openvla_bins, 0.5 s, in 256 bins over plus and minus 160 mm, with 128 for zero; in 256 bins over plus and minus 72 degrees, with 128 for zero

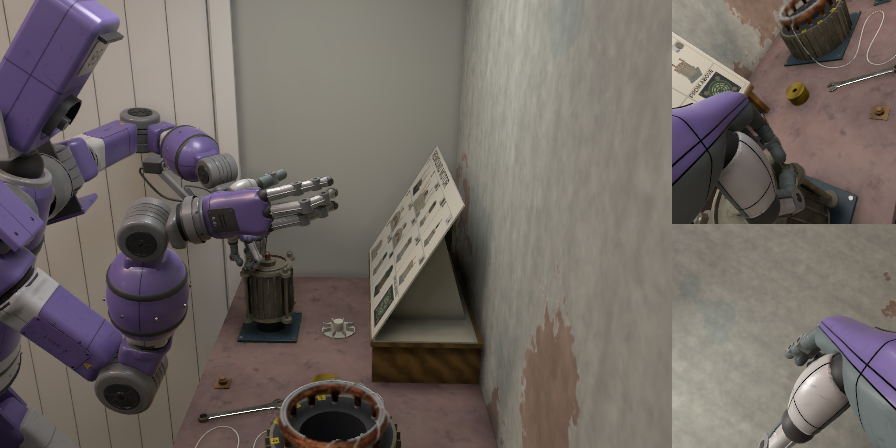R -48 -59 897, 79 -37 49, 58 19 -79, 96, tips 15 -12 123, 21 106 124, 4 106 125, -13 107 122. L -191 96 1399, 1 94 35, -72 -24 65, 5, tips 20 -31 107, 18 -59 108, 7 -45 62, -10 -43 56. Base. Camera 747, 0 -94 -35

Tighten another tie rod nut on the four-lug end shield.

128 128 128 128 128 128 255 128 128 128 128 128 128 128 128 128 128 128 128 145 107 120 128 76 109 27 126 129 128 128 123 128 128 129 136 128 131 136 128 128 128
